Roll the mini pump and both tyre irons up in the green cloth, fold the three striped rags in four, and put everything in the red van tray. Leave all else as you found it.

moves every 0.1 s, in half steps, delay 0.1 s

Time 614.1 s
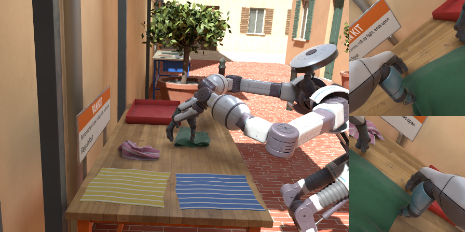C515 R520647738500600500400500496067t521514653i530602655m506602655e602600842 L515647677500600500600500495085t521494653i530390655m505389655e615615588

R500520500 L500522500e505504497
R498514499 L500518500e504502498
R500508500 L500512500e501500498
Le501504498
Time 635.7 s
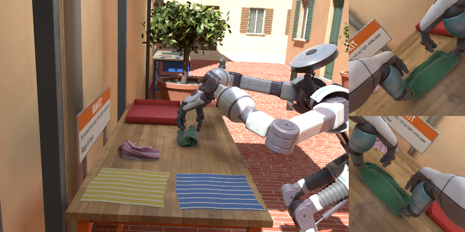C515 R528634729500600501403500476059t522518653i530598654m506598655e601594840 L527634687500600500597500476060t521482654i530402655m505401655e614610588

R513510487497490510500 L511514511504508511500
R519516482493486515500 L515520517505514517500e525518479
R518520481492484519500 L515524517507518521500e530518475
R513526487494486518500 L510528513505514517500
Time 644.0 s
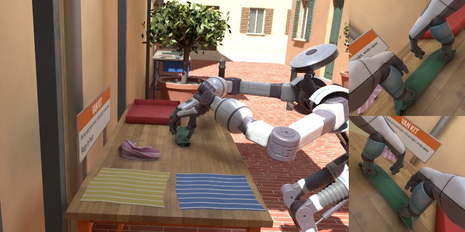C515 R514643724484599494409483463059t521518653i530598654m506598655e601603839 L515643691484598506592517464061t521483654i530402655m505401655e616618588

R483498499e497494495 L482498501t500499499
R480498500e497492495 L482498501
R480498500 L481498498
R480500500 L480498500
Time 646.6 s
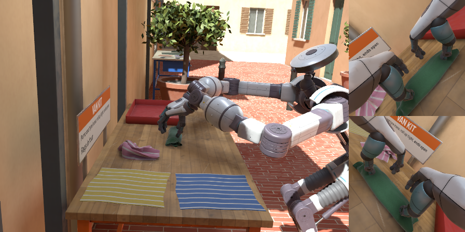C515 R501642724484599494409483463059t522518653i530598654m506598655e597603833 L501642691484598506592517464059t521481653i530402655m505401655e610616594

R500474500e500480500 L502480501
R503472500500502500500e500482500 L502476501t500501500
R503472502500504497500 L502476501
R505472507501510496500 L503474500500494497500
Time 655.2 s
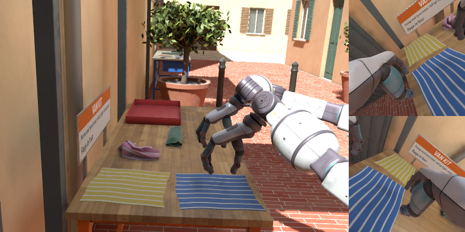C515 R545617581496600500400496495056t521520653i530596654m506596654e626587684 L546617519496600500600504498055t521480653i530404655m505404655e628602423

R501520506 L503518505
R502540507 L511540506
R504564508500502500500 L514564508500498500500
R506576512e512532517 L516574512500496500500
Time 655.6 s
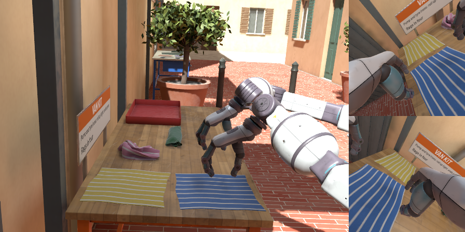C515 R545623583496600500400496495056t521520653i530596654m506596654e627591686 L547623520496600500600504499055t521480653i530404655m505404655e628606422

R504578514500502500500e514528518 L516578515
R503566512 L514568511500498500500
R504560508500502500500 L512558507500498500500e507520495
R502550504500502500500 L506550505500498500500
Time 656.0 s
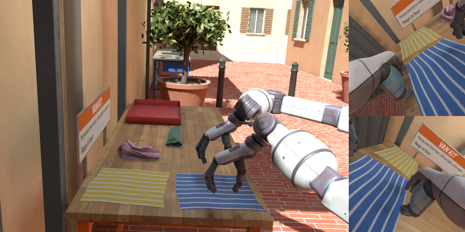C515 R546639585496600500400496497056t521520653i530596654m506596654e629598688 L551639523496600500600504501055t521480653i530404655m505404655e630613421

R502542504 L503542502500498500500
R500534503 L502536501
R500528500 L502530501
R501522498 L500522500
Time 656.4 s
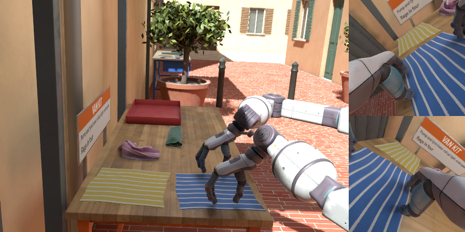C515 R547648586497600500400497498056t521520653i530596654m506596654e630602689 L551648523496600500600504502055t521480653i530404655m505404655e630616421

R501516498 L500516497
R500510500 L501510498
Rt501500500 L500506500
hold
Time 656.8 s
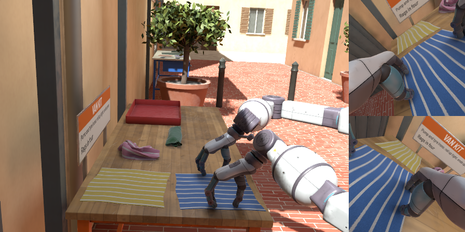C515 R547650586497600500400497498055t521520653i530596654m506596654e630603689 L552650523496600500600504502054t522479653i530404655m505404655e631617421

Rt501499501 Lt500502500
hold
Rt501501501i500498500m500498500 Lt500499500i500502500m500502500
Rt501502500i500499500m500499500 L497506500t500498500i500503500m500501500
R497508500t501507499i500495499m500497499 Lt500493499i500505499m500502499
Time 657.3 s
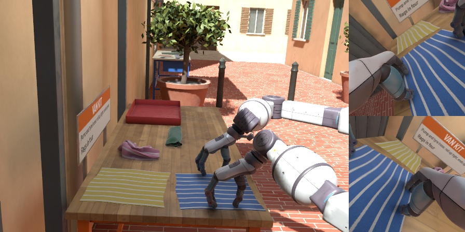C515 R547650586497600500400497497054t521521653i530595654m506595654e630603689 L551650523497600500600503502053t521479653i530405655m505405655e630617421

R494508501t501503500i500498500m500497500 L496506499t500498500i500502500m500502500
R493508499t501503500m500499500 L493506499t500497500i500503500
R493508499t501511499i500494500m500497500 Lt501490499i500508499m500504500
Rt500503500i500498500m500498500 L494506501t500498500i500503500m500502500
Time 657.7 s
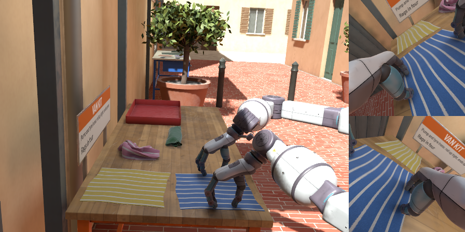C515 R546650586497600500400497497050t521523653i530593654m506593654e629603688 L551650523497600500600503502048t521477653i530410655m505408654e630617422

R494508501t500503500i500497500m500495500 L493506499t500497500m500504500
R494508501t500504500i500497500m500498500 Lt500498500i500502500m500502500
R494510501t500499500i500500501e500496500 L494506501t500501501i500501500m500501500
R493510502t500503500i500497500m500497500 L494506501t500498501i500503500m500503500
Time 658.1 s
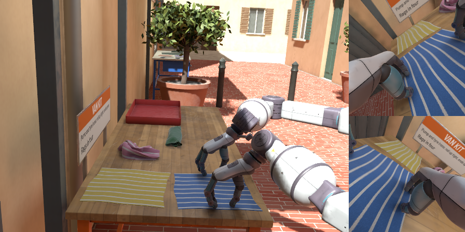C515 R546650585497600500400497497041t521527653i530588654m506589654e629602688 L550650523497600500600503502040t522473653i530414654m505411654e630617422

R492510501t500499500i500496500m500496500 L493508499t500496500m500505500
Ri500494499m500496500 L493508499t500495500i500503500
R493510499i500496500m500496500 L493508499t500494500m500504500
R493510499t501507500i500498500m500499500 L493508499i500504500m500504500
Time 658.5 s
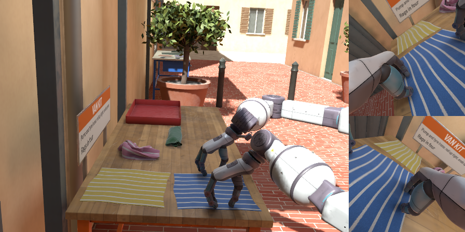C515 R545650586497600500400497498038t521525653i530583654m506585654e629602688 L549650523497600500600503502034t521471653i530417655m506416654e630617422

R492510501t500502500i500500501 Lt500495500
Rt500505500i500498500m500497500 L494510501i500502500m500501500
Rt500505500 Lt501490498i500505499m500503499
Lt500497500i500500501m500501500
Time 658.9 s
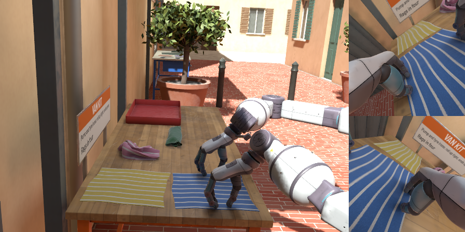C515 R544650586497600500400497498034t521527653i530581655m506582654e628602688 L549650523497600500600503502027t521467653i530420654m506419654e630618422

Rt500506500 Lt501496499i500502500m500501500
Rt500506500 Lt500502501i500498500m500499501
Rt500506500 L497508500
Rt501508499i500495499m500497500
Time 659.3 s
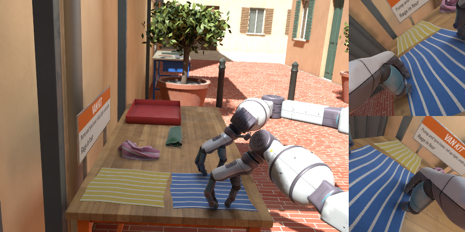C515 R544650586497600500400497498028t521532653i530581654m506581654e628602688 L549650523497600500600503502022t521463653i530421654m506420655e630618422

Rt502516496i500489497m500494498 Lt500503501
Rt500502500i500499500m500501500
Ri500505501m500503501
Rt499492502i500507502
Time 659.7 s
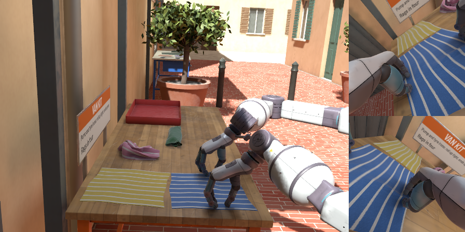C515 R544650586497600500400497498015t522542652i530575653m506579654e629602688 L548650523496600500600504502023t521464653i530420654m506420655e630618422

Rt499492502
Rt499491502 Lt500503500
Rt499491502
Rt500497501i500498500m500497500 Lt500499500i500502500m500502499
Rt500501500i500497499m500499499 Lt500497500
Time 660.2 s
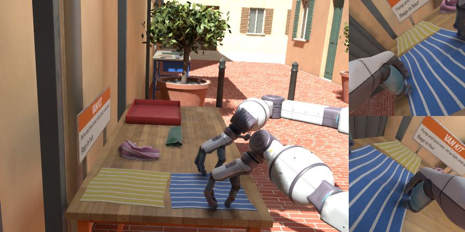C515 R543650586496600500400496498021t521538653i530580655m506580655e629602688 L548650523496600500600504502023t521464653i530420654m506420655e630618422

Rt500499501i500499500m500499500 Lt500501500i500500501m500501500
Rt500501500i500498500m500499500 Lt500501500i500499500
Rt501505499i500495499m500497500 L497508500t501494499i500504499m500502500
Rt500501500i500498500m500498500 Lt500501501i500502500m500501500
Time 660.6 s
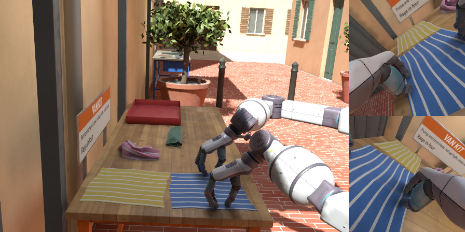C515 R544650586497600500400497498016t522540653i530576654m506578654e629602688 L548650523497600500600503502020t521462653i530422654m506422654e630618422

R497510500t500502500i500499500 Lt500498501i500503500m500503500
Rt501508498i500495499m500497499 Lt500498500m500502500
Rt500499501i500500501m500499500 Lt501488496i500508497m500505498
Rt500501500i500499500m500499500 Lt500499500i500501500m500501500
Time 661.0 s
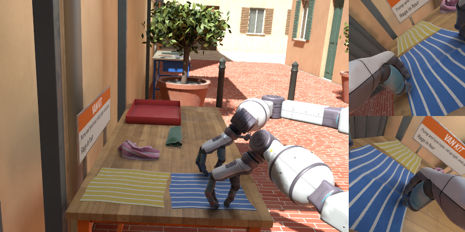C515 R544650586497600500400497498009t522545652i530573654m506575654e629602688 L548651523497600500600503502011t522457652i530426654m506425654e630618422

Rt500502500i500498499m500498500 Lt500497500i500502500m500501500
Rt500503499 Lt499507502i500496501m500499501
Rt501508498i500494498m500497499 Lt499503502i500500501m500501501
Rt501511497i500493498m500496499 Lt500501500i500501500m500501500
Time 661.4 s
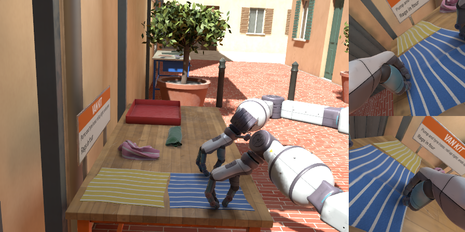C515 R544651586497600500400497498003t522548651i530570653m506573654e629602688 L548651523496600500600504502009t522455652i530426654m506426655e630618422

Rt499495502i500503502m500500501 Lt500504501i500499500
Rt499496501i500503501 Lt500502501i500501500
Rt500502500i500498500m500499500
Rt501506498i500495498m500497498 Lt500504501i500500501
Rt501512496i500491497m500495498 Lt500500501i500503500m500503500
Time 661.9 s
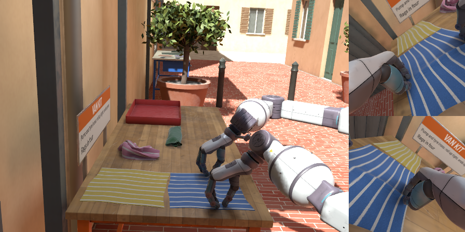C515 R544651586496600500400496498000t522550651i530569653m506572654e629602688 L548651523496600500600504502008t522455652i530427655m506427654e630618422

Rt501510497 Lt500499500i500503499m500501500
Lt501492498i500507497m500503499
Rt501510496i499492497m500498499 Lt501486495i500510496m500504498
Rt502517493i499487495m501495498 Lt499503501i500498501m500500501
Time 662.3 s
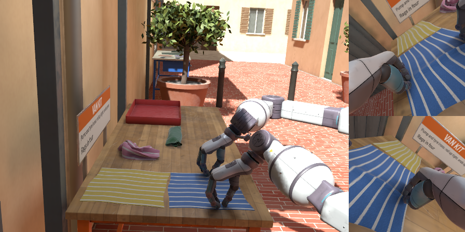C515 R544651586496600500400496498000t523552651i530569653m506568653e629602688 L548651523496600500600504502000t522450651i530433653m506429654e630618422

Rt502518493i499486495 Lt499504502i500499502m500501501
Lt499503502m500503501
Rm500496498 Lt500501502i500503501
Rt502518492i499485494m500495498 Lt500500501i500505500m500505500
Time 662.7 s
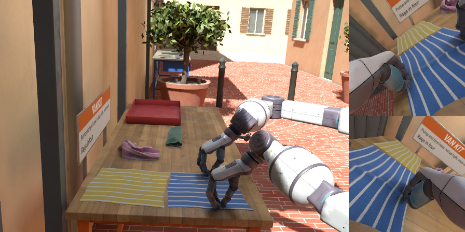C515 R544651586496600500400496498000t522553651i530569654m507567652e629602688 L548651523496600500600504502000t522450652i530432655m506432654e630618422

Lt500498501i500506500m500505500
Lt500497501i500506499m500505500
Rt502519492 Lm500504500
Lt500496499i499507498m500502500
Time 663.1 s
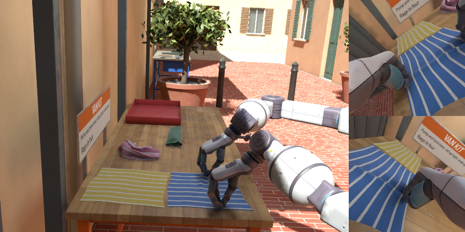C515 R544651586496600500400496498000t522553651i529569654m506566652e629602688 L548650523496600500600504502000t522448654i530434656m505438655e630618422

Lt501485494i499515494m501505497
Ri500484494 Lt502475490i498521492m501508496
Lt503471487i498522490m501509495
Rm500495498 Lt504472488
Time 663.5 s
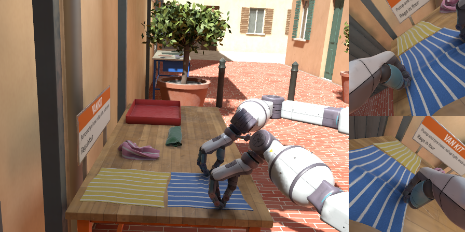C515 R544651586496600500400496498000t522553651i529569654m506566652e629602688 L548651523496600500600504502000t520447653i527435655m506440654e630618422

hold
hold
Li497521491
hold
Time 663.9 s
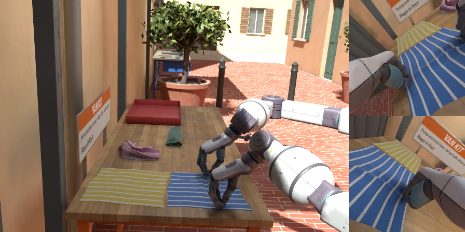C515 R543650586496600500400496498000t522553651i529569654m506566652e629602688 L548651523496600500600504502000t521446653i531436655m506441654e630618422

hold
R503508500 L497504500
R506508499t502515495i500488495m500497499 L498498499500500497500t504474489i498521491m501507496
R510506500500500497500t500501499i500497498m500504500 L498492499501502496500t503481492i499514494m500502498
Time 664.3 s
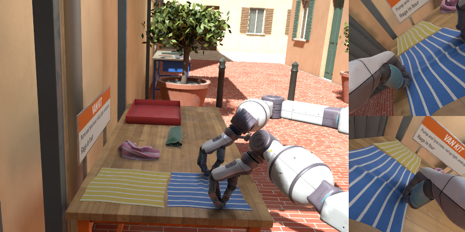C515 R544650586496600500400496498000t522553651i529569654m506566653e629602688 L548650523497600500600503502000t521447653i530436655m506441654e630617422

R514506501501500496500t500493502i500502500m500505501 L497486500501502496500t501491497i499507497m500499499
R514506501t499487503i500506501m500509502 L499488502500502497500t501503500i499497500m500493501
R512506501500500497500i500504501m500505502 L499492502500502497500t500502500i499500499m500496501
R507506501t500486502i501507501m500505501 L496496499t500505500i499496500m500494501
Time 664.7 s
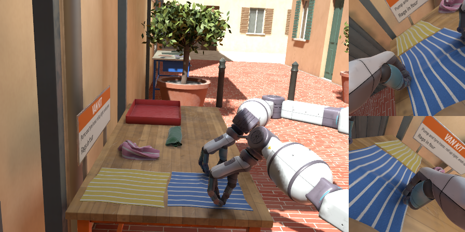C515 R547650586498600500400498498007t521546652i529574655m506574654e630602689 L548648523500600500600500500000t521449653i530434655m506435654e629616423

R504506501501500496500i501504500m500501500 L492498501t501502500i500500499m500498500
R503500500t500486501i500506500m500504500 L490500503t501504500i500497499m500496500e497490500
R500492500t500490501i500504500m500502500 L488500503500502500500t500502500i500499499m500498500e496490502
R500488500t500490500i500506500m500505500 L486498502t500505500i500495500m500495500e495498506
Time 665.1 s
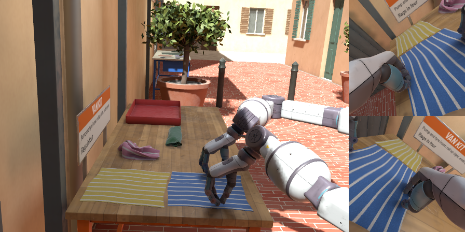C515 R547650586500600500400500498026t521532654i530580655m506578655e629602689 L546648524500600500600500500001t521452653i530431654m506431654e628615423

R497488500t500499500i500501500m500503500 L485500503t500502500i500498500m500498500
R488492499t500501500i500503500m500506500 L482500504t500505500i500495500m500495500
R478496498t500503500m500504500 L481502505t500502500i500498500m500498500
R478498498t500498500i500505500m500506500 L482502504500502500500t500505500i500495500m500495500
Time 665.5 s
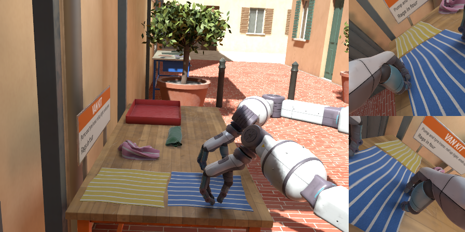C515 R545648586500600500400500498032t521531654i530584655m506583654e628601687 L542648524500600500600500499010t521457653i530427654m506427654e626615426

R483500499t500494500i500507500m500507500 L486500502t500507500i500493500m500493500
R490500500t500491500i500509500m500510500 Lt500510500i500490500m500491500
R497500500500500500500t500491500i500508500m500508500 Lt500511500i500490500m500490500
Rm500505500 Lt500511500i500489500m500489500
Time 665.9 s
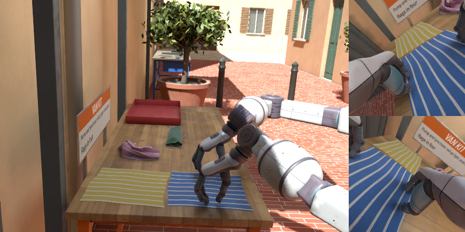C515 R543648585500600500400500498050t521523654i530593655m506594655e627601686 L541648525500600500600500499030t521467653i530417654m506417654e626615426

Rt500497500 Lt500511500i500489500m500489500
R500500500 Lt501510500i500491500m500491500
hold
Lt500503500
